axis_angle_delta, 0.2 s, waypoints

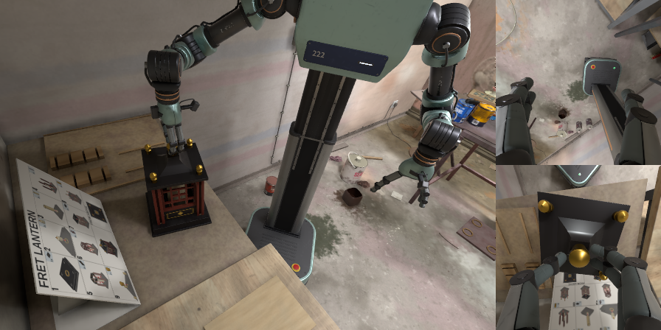R 412 -419 1144, 0 0 -100, 69 72 0, 36, tips 0 -27 146, 12 26 146, -12 26 146. L 270 286 1056, 0 0 -100, 0 -100 0, 126, tips 0 75 145, 12 -74 147, -12 -74 147. Base. Camera 991 -88 1669, -73 -13 -67, -26 96 11

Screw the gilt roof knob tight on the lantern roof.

right position: 0.2 -0.1 0.0; rotation: 0.00 0.00 1.00 29.9; gripper: 3.6; thumb: 0.0 0.0 0.0; index: 0.0 0.0 0.0; middle: 0.0 0.0 0.0
left position: 0.0 0.0 0.0
base: 0.0 0.0 0.0
